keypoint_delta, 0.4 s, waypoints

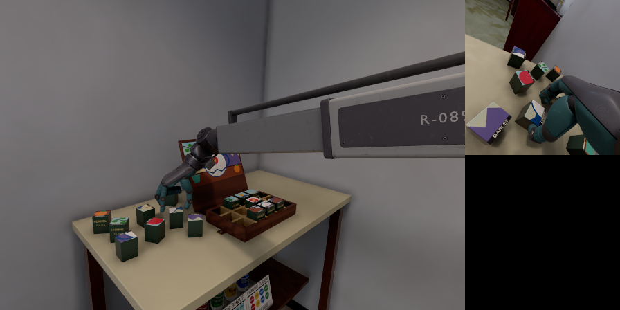R -168 334 737, 0 100 -1, -96 0 -28, 57, tips 15 12 122, 24 86 123, 6 82 123, -8 31 78, -19 32 70. Base. Camera 390, 1 22 98, 100 -4 0

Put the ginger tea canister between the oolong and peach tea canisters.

R501513500489500497507499502t500504500i500496500m500490500r500500499l500500500 B500500500
